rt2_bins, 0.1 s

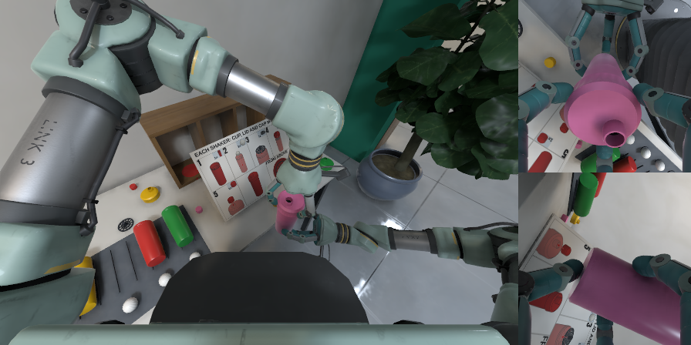R 347 -88 927, 17 98 1, 1 -1 100, 56, tips 0 -31 146, 33 19 146, -33 20 146. L 346 -87 1061, 1 1 -100, -89 -45 -1, 64, tips 0 38 146, 35 -21 147, -36 -21 146. Base. Head 0 48. Camera 104 -3 1446, 67 0 -75, 0 -100 0

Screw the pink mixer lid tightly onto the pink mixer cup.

0 128 128 128 128 128 128 181 128 128 128 128 128 128 128 128 128 128 129 128 128 128 128 166 128 128 128 128 128 128 128 128 128 128 128 128 128 128
